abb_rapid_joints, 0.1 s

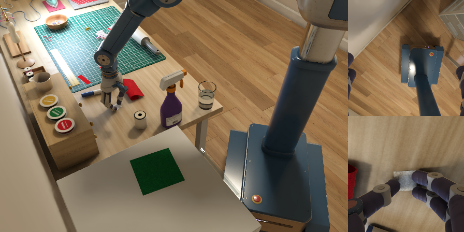R joints 79 68 52 20 -35 -59, 234 -730 17, 0 -1 -100, 91 -42 0, 14, tips 0 -16 145, 12 15 146, -12 15 146. L joints 158 0 93 0 -64 90, 546 226 486, 0 0 -100, 0 -100 0, 126, tips 0 75 145, 12 -74 147, -12 -74 147. Torso joints 838. Camera 1030 -306 859, -67 -16 -72, -23 97 0
T_ROB_R: MoveAbsJ [78.8,68.4,51.9,19.9,-34.8,-59.4], vmax, fine, tool0;
T_ROB_R: g_MoveTo 14.4;
T_ROB_R: Set_thumb [0.0,-16.2,145.5];
T_ROB_R: Set_index [11.5,15.4,146.2];
T_ROB_R: Set_middle [-11.5,15.1,146.4];
T_ROB_L: MoveAbsJ [158.1,0.0,93.2,0.0,-64.0,90.0], vmax, fine, tool0;
T_ROB_L: g_MoveTo 126.1;
T_ROB_L: Set_thumb [0.0,75.2,145.4];
T_ROB_L: Set_index [11.5,-74.1,146.5];
T_ROB_L: Set_middle [-11.5,-74.1,146.5];
Set_torso [837.8];

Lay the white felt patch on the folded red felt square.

T_ROB_R: MoveAbsJ [77.4,67.7,51.1,21.7,-35.4,-60.1], vmax, fine, tool0;
T_ROB_R: g_MoveTo 5.2;
T_ROB_R: Set_thumb [0.0,-11.3,145.5];
T_ROB_R: Set_index [11.5,11.4,146.2];
T_ROB_R: Set_middle [-11.5,11.1,146.4];
T_ROB_L: MoveAbsJ [158.0,-0.2,92.9,0.2,-64.2,90.0], vmax, fine, tool0;
